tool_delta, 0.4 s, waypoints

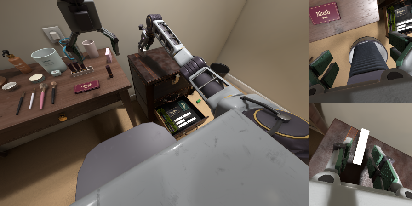R -86 376 850, -37 81 45, 78 1 63, 45. L -200 193 362, 0 100 0, 88 0 48, 112. Camera 1150, 0 79 61, 100 0 0

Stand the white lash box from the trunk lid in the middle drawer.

R501499527499501500465 L500500500500500500500
